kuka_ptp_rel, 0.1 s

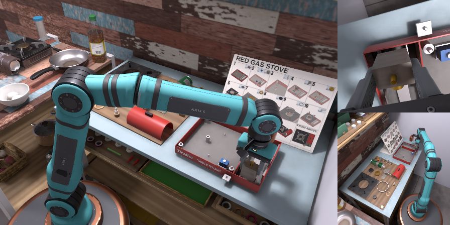R joints 52 13 87 0 80 -62, 510 -572 93, 0 0 -100, -18 98 0, 49. Camera -112 -799 830, 55 54 -64, 70 -71 0

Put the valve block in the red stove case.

PTP_REL {A1 0.04, A2 0.08, A3 0.46, A4 0.00, A5 -0.55, A6 -0.04}
GRIP(39.3)
